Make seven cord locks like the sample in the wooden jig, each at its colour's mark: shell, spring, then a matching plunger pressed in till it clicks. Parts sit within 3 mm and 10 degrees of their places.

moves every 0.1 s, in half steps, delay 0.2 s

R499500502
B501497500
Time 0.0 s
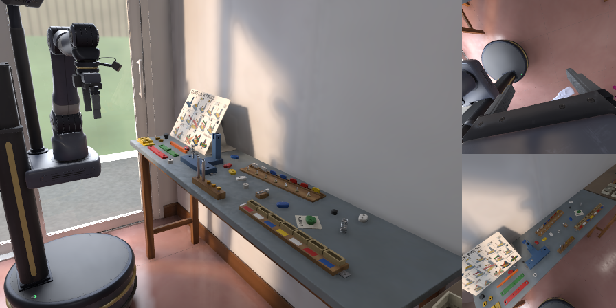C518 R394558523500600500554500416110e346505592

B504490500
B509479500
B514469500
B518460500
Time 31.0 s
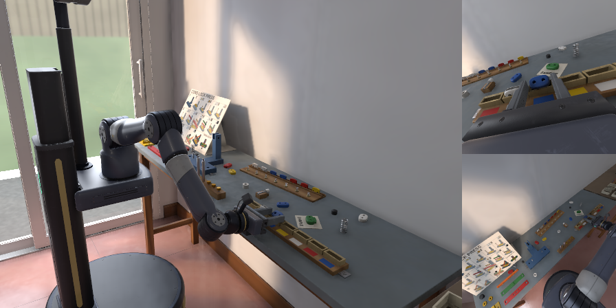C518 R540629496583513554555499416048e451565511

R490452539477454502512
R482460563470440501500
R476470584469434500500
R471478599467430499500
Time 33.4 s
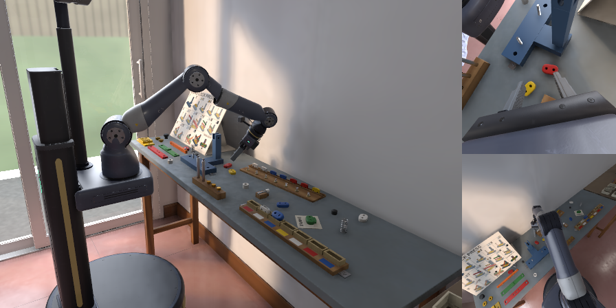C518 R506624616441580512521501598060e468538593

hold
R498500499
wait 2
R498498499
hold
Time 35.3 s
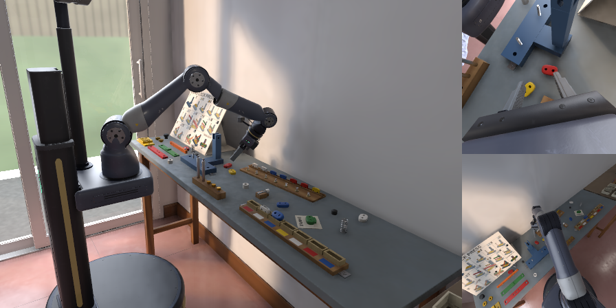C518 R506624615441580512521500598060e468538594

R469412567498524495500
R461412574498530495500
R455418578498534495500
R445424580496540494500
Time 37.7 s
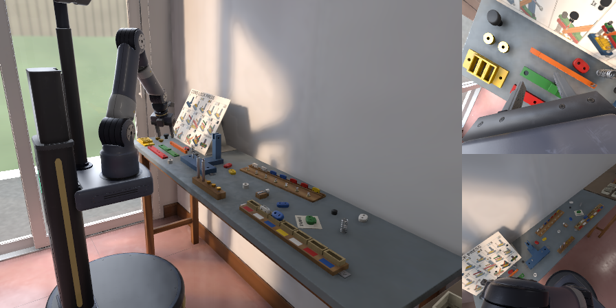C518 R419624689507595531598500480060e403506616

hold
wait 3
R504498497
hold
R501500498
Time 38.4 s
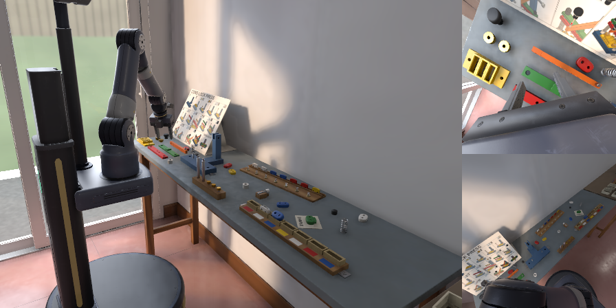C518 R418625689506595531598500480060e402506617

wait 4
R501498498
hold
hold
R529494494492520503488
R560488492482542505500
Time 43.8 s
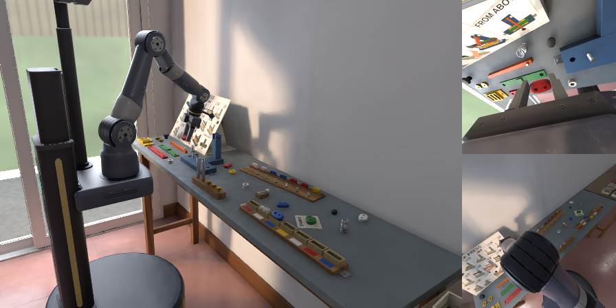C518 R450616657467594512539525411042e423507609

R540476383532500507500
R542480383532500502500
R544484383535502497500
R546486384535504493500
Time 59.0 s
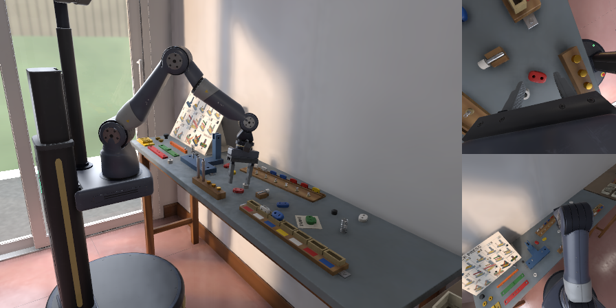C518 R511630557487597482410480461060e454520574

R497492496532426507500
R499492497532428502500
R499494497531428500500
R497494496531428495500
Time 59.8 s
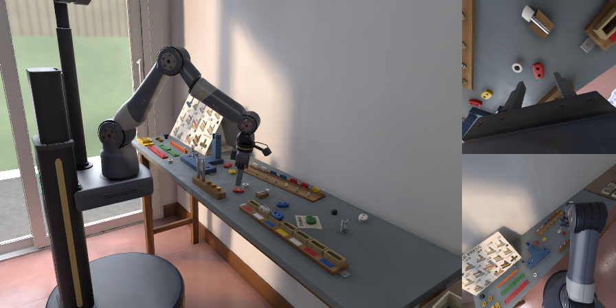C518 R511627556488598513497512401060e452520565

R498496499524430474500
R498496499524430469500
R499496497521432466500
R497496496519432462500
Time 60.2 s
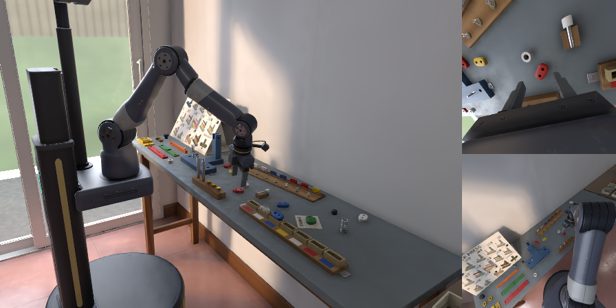C518 R511626555495596528551526418060e451519560

R496498498517434461500
R499498497513440460500
R500500500510446462500
R499506502506464474500
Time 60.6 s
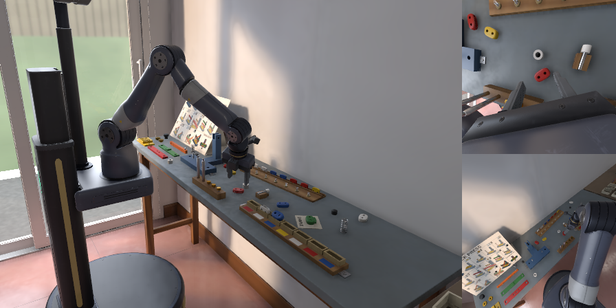C518 R511626555504591540589515457060e449519556

R498512499503482486500
R498510499501492494500
hold
hold
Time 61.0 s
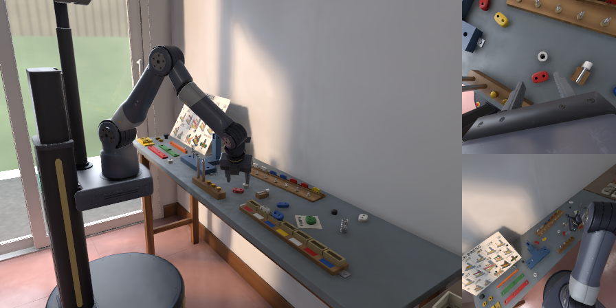C518 R511628554510589545598500479060e448519554

hold
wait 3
R499524502
R499546502
R499544502500498500500
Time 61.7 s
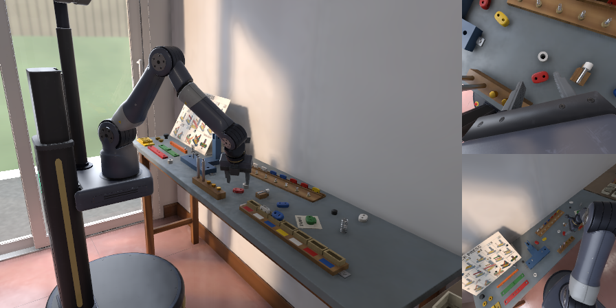C518 R511628555510589545598500480060e448520554

R499528502
R499516502
R497510501
R497504501
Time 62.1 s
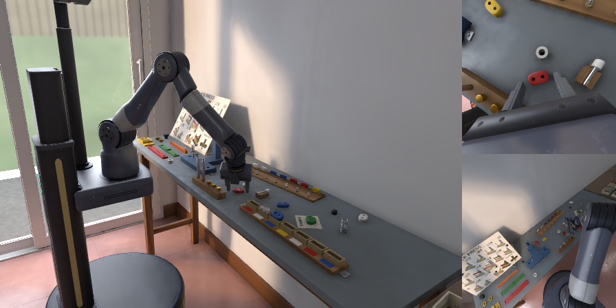C518 R511637555509588546598500480060e453524552

hold
hold
R500498500500500500479
hold
R500500500
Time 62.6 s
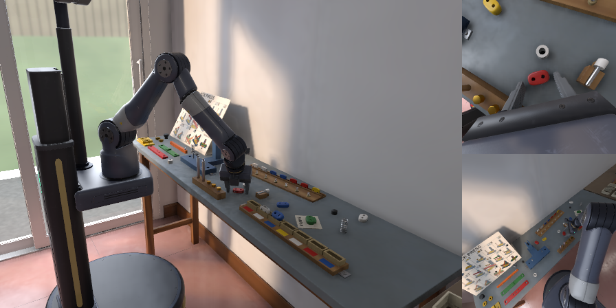C518 R511638555509588546598500480060e453524552

hold
hold
hold
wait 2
R500482500
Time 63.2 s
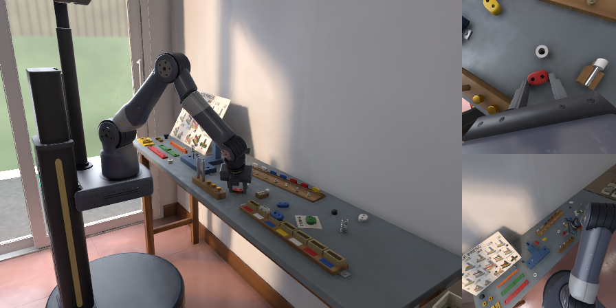C518 R511638555509588546598500480042e453525552

R500466500502504501500
R500466496508530511500
R503478490514556520500
R505484485519568525500
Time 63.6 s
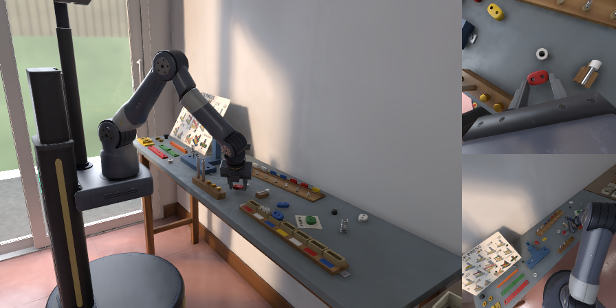C518 R511633555510588546597501476042e452523552

R505486480522570528500
R507488477522568528500
R511490474523568529500
R511490474526566528500
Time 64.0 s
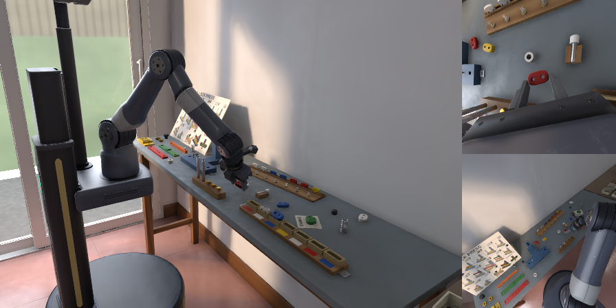C518 R512630551518583552571526435042e449522549

R509490473526566528500
R509490473528566529500
R510490471530566530500
R511490470531564531500
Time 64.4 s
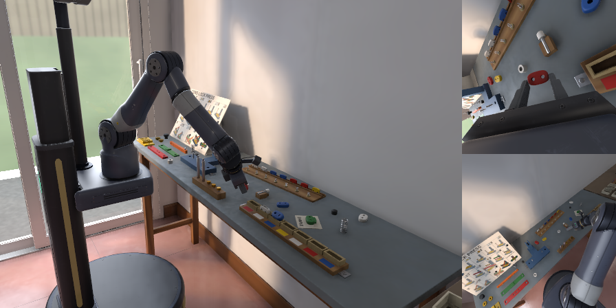C518 R515628545528578556524551418042e448523545

R510490471531562531500
R510490471533562532500
R511492472534560530500
R511492470536562531500
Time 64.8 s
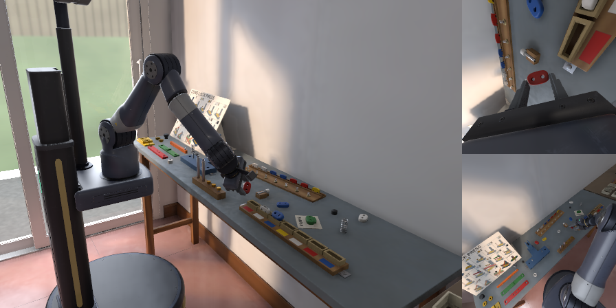C518 R517626539538572559472569433042e447525540

R510492471539560530500
R510492471541558529500
R511492472543558530500
R511492472543558530500
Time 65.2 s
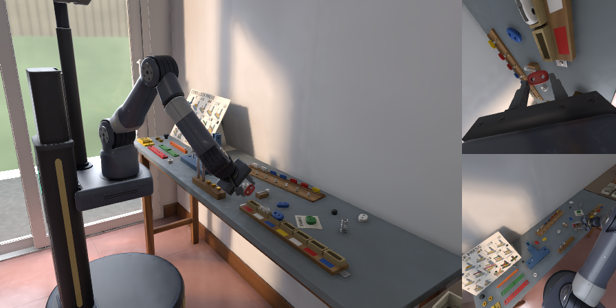C518 R519624532549565558434571476042e445526536

R511494474544556528500
R509494473547554527500
R508494475548554528500
R509494478549552527500
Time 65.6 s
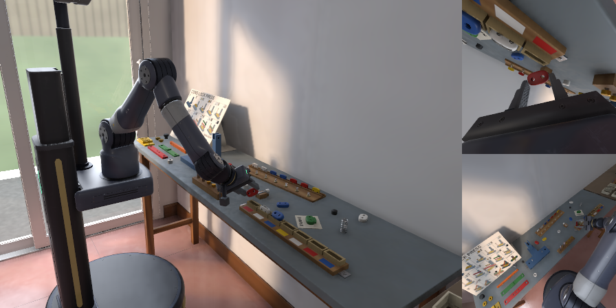C518 R522623526560557556421553530042e444528532

R508494479549552527500
R505496485548546524500
R503500490544540519500
R500512496526524511500
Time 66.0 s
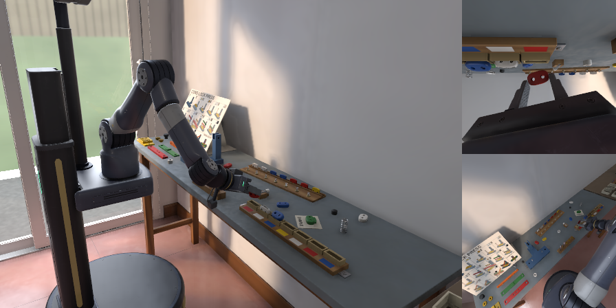C518 R524622521570550551434518573042e443529530

R500522500
R499516502502502501500
R500504500
hold
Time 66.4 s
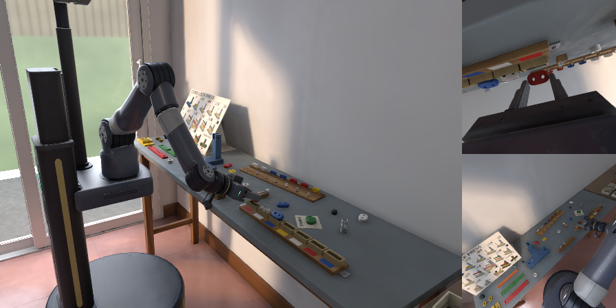C518 R524625520574547548445501584042e444531528

hold
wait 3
R499508502
R499516502
R499516502501500498500
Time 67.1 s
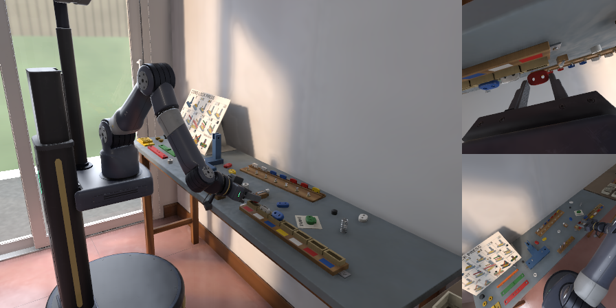C518 R524625519574547548445500584042e444531528

R499512502
R497508501
R499506502500500500510
R499504502500500500506
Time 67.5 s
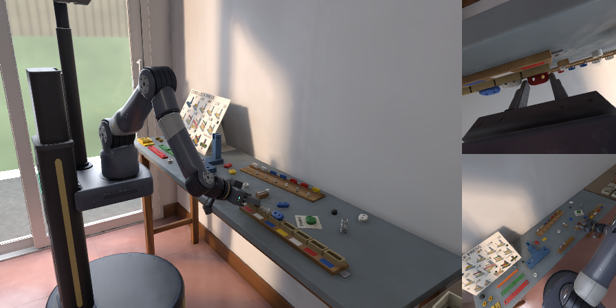C518 R524629520574546548445501584042e445534526

R500500500
hold
hold
hold
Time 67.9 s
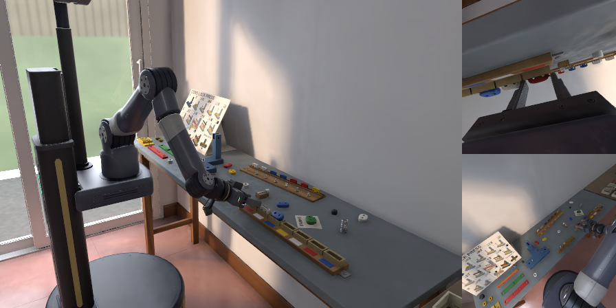C518 R524629520574546548445500584048e446535526

hold
hold
R499482502
R501464498498500504500
R511460487488500521500
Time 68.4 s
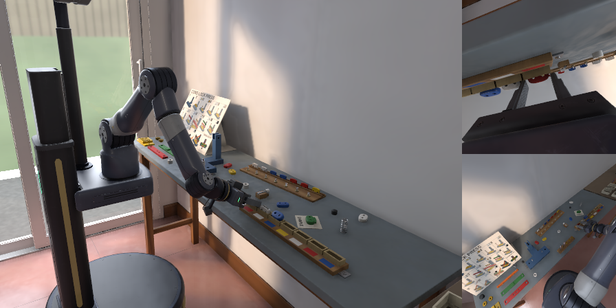C518 R524629520574546548445500584048e446534526

R525464472473498540500
R539472457466498550500
R544486446463500553500
R549496442461500557500
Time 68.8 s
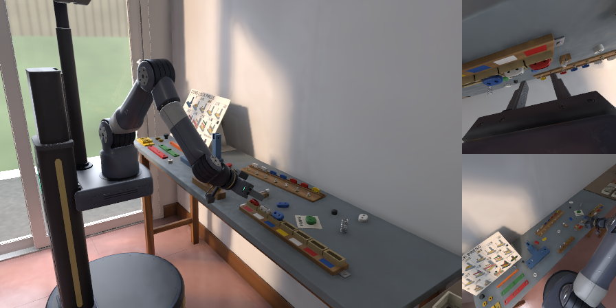C518 R527622517566562544445500583048e444528532

R551500438460500558500
R543506445464502551500
R533510456468502547500
R520514474477502533500
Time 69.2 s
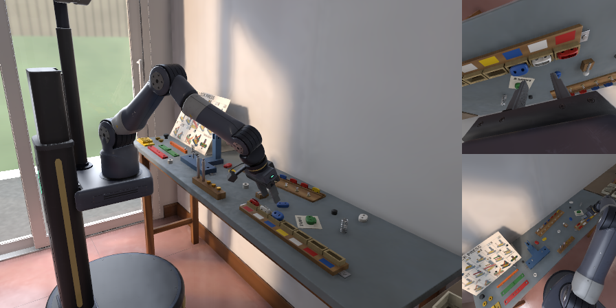C518 R537620504533592522444500583048e454535536

R508520488486502520500
R500514496493500510500
hold
R499500502
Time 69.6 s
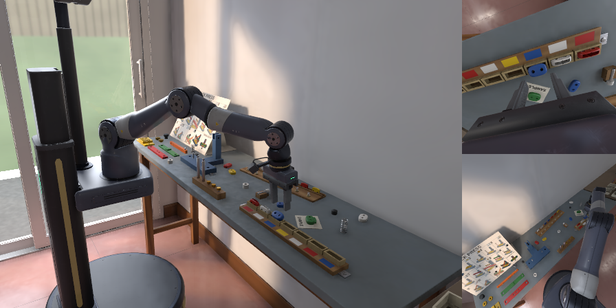C518 R542623497508600505446500584048e466551536

hold
hold
hold
hold
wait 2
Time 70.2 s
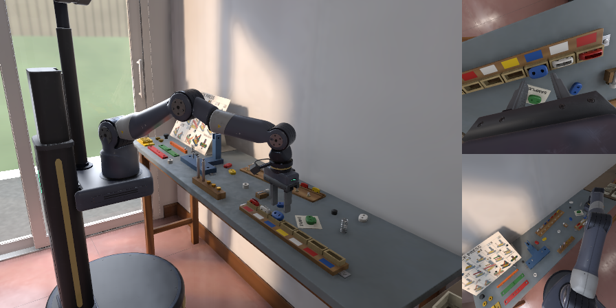C518 R543624497507600504445500584048e467553536

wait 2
R497514501
R496528500
R496526500
R497514501
R499508502
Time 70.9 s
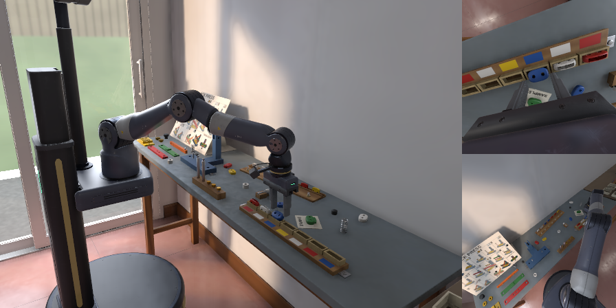C518 R542628497506600504445500584048e467553536

R499506502
hold
hold
R497498501500500500491
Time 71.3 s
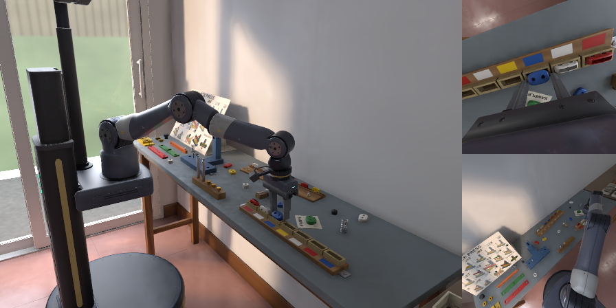C518 R542630497507600504445500584048e467554536

hold
hold
hold
hold
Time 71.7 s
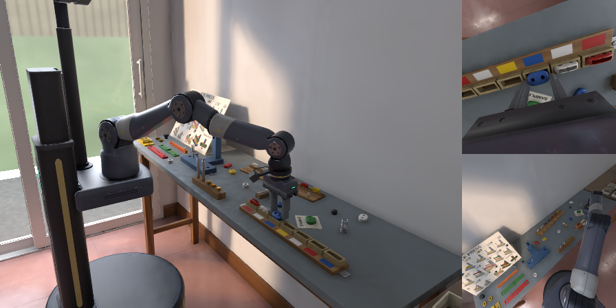C518 R542630497506600504445500584042e467554536

hold
R497480501
R497466501502500496500
R497470501517500475500
R496482498534500450500
R493484496542500438500
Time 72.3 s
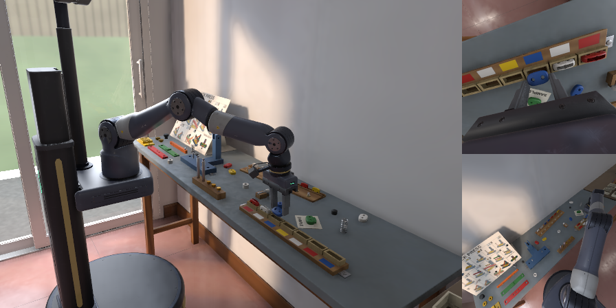C518 R542626497510599506445500584042e466552536

R493486496543500436500
R493488496543502436500
R494488495541502435500
R494490495539500439500
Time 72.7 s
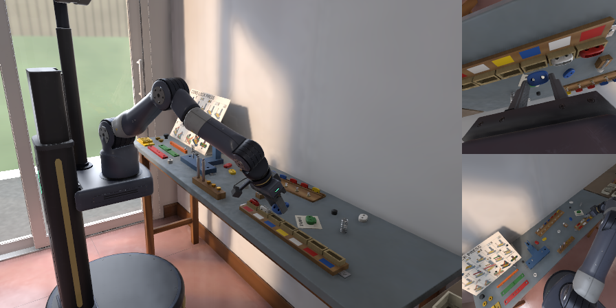C518 R541623497550579534445500583042e455542528

R495494497535500448500
R496508498520500468500
R497520501
R499514502501500498500
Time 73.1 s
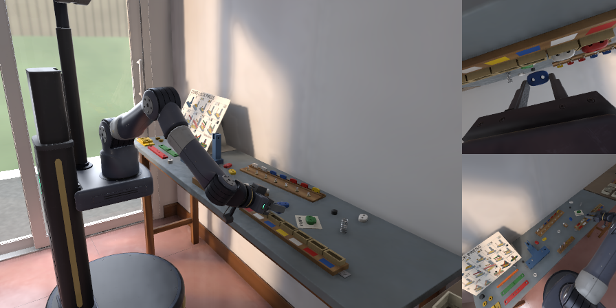C518 R540622496576542550445500583042e449548518

hold
hold
hold
hold
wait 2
